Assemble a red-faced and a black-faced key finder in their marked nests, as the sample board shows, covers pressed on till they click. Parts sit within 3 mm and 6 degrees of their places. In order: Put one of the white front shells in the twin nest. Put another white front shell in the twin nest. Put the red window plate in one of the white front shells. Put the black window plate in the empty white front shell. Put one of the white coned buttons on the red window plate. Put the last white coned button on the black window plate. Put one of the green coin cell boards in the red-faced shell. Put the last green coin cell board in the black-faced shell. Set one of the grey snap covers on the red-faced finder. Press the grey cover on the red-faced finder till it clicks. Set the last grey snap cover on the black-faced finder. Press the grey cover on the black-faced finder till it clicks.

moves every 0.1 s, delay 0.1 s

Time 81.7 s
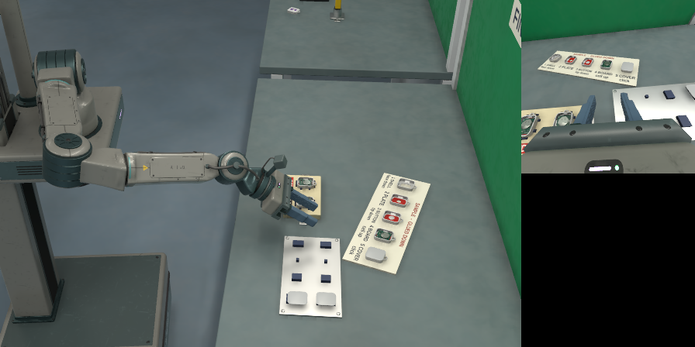C537 R534762550583555493492500400045e400708543

R504502449
R503503464
R502501480
R501508493501499502500e529460519
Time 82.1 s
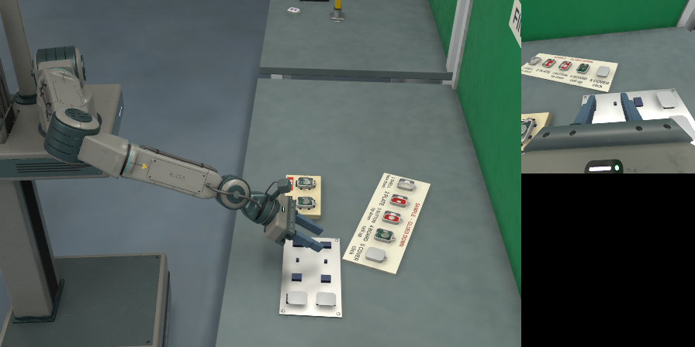C537 R535763534584554493492500400045e404697545

R501505489501500501500e544443533
R502493481499502499500e536456530
R500493481e519480517
R499500484
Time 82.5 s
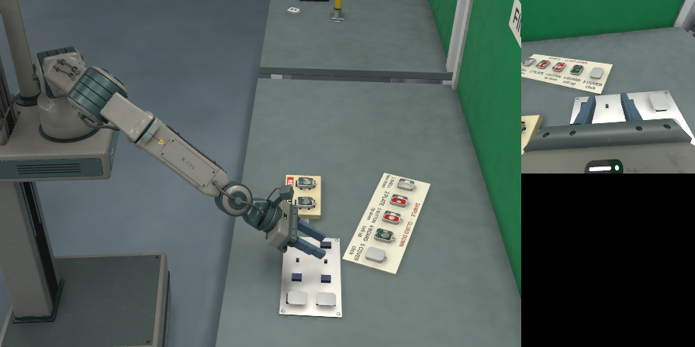C537 R536762529584554493492500400045e418679555

R501502487
R502501476
R503501458
R504505450
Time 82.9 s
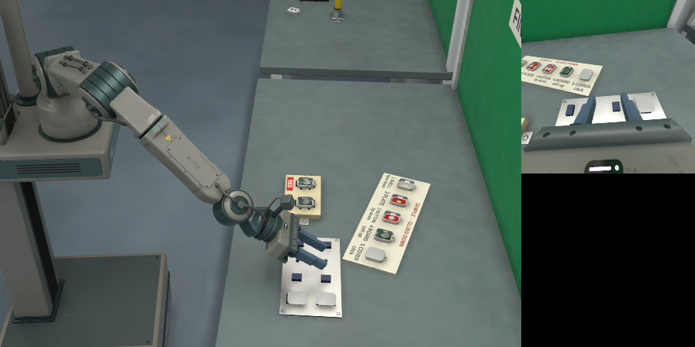C537 R536762519584554493492500400045e424678558

R504510452
R503514465
R502517483
R500513495
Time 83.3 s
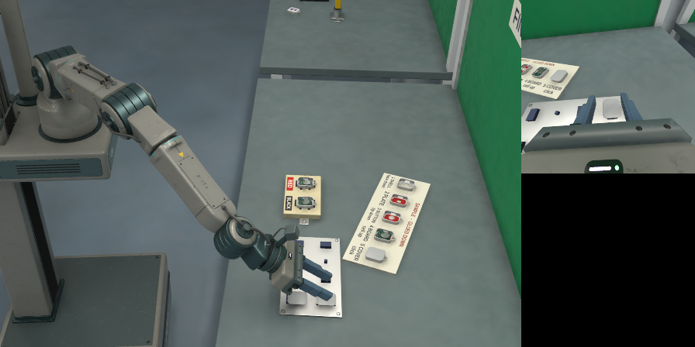C537 R538766502584555494493500400045e432692560

hold
R500501499
hold
hold
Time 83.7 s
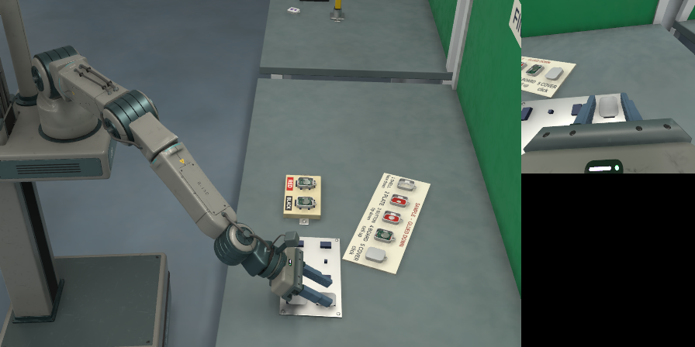C537 R538769501584554493492500400045e433696560

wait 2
R500503500
R500506501
R501506501
R501504500
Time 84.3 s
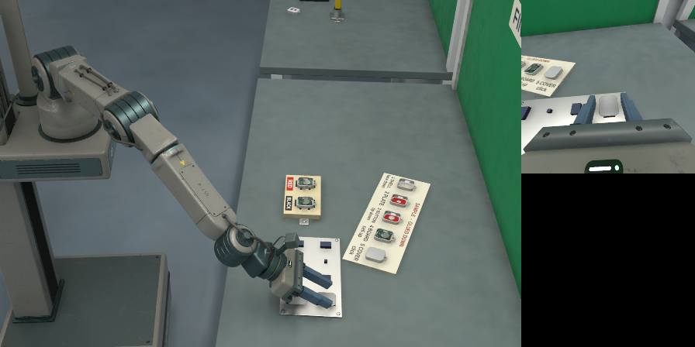C537 R538770501584554493492500400045e433697560

R500503500
hold
hold
R500500500501500500496
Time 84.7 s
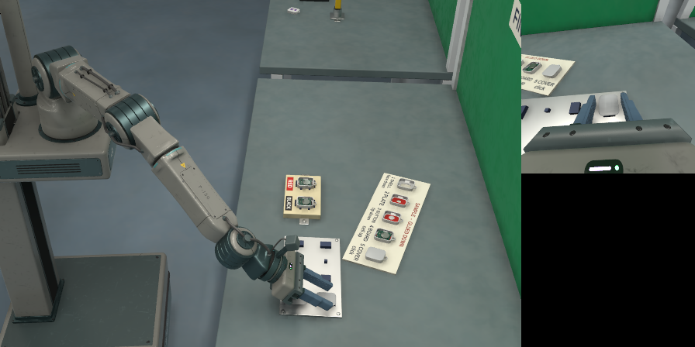C537 R538772501584554493492500400045e433698560

hold
R500500501500499500496
hold
R500500500500500500496
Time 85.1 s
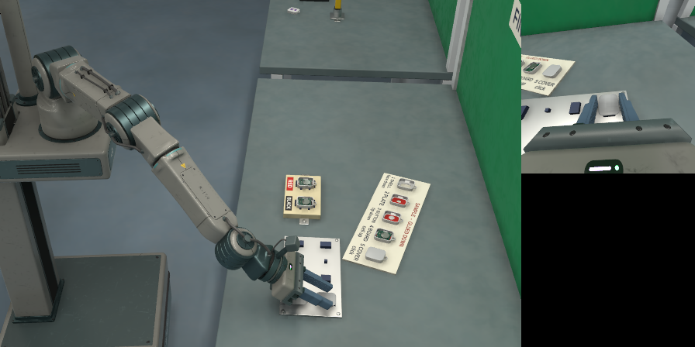C537 R538772502584554494493500400038e433699560

hold
R500500500500500500496
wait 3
R500492500
R500483502
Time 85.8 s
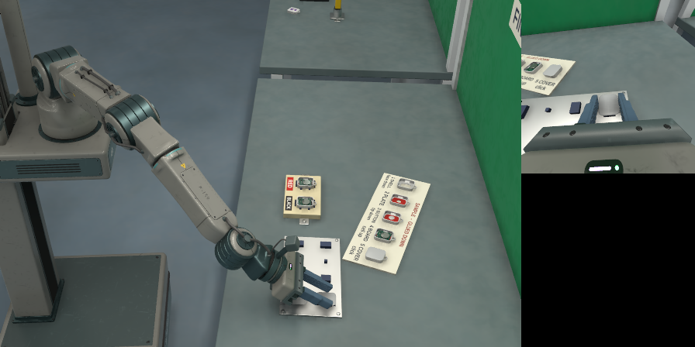C537 R538772502584554494493500400036e433699560

R499475513
R498473526
R497480540e483457500
R497492549
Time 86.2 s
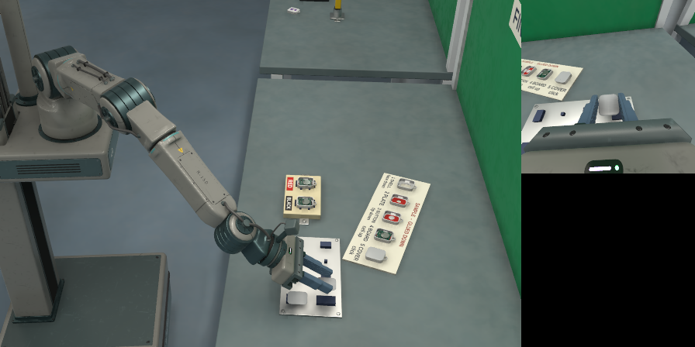C537 R538763507584554494492500400036e431686561

R497499550
R497500546
R498499542e484493493
R497501538e501484508
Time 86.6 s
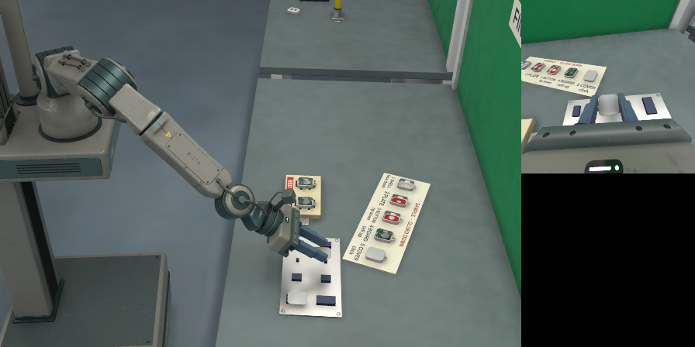C537 R537761527584554493492500400036e422677558

R498502536e518474524
R498501536e527470535
R497501542e532469545
R496501549e535470554
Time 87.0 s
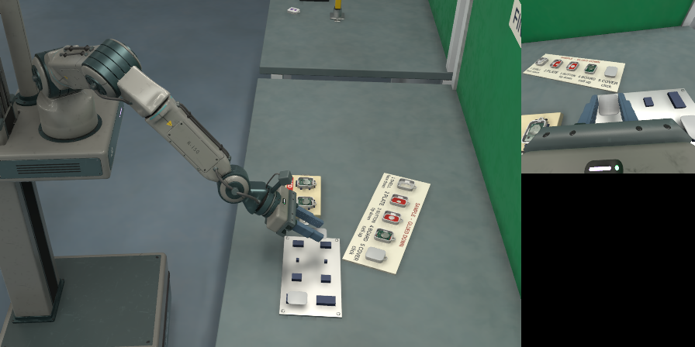C537 R536761543584554494493501400036e427667566

R496500553499501501500e534474559
R497500553e531479560
R496501553e527484560
R496502554e524489561
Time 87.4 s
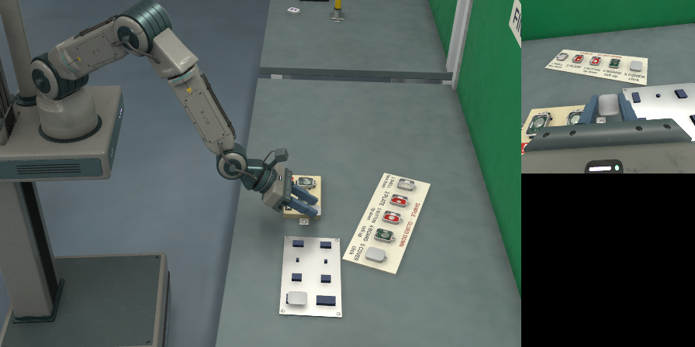C537 R534761565584554493492500400036e441656590

R497501554e520492563
R497502553e517496564
R497505550e515501563
R497509543e514507558
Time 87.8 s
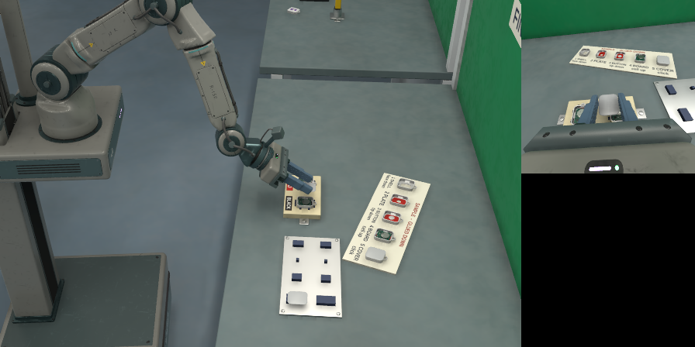C537 R533762588584554493492500400036e450652617

R499513527e513514541
R500514511e510514520
R500510502
hold
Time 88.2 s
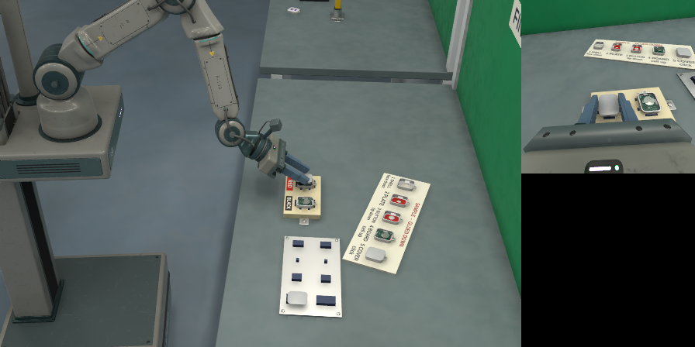C537 R532766601584554493492500400036e455656635

hold
hold
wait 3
R501501500
R502502500
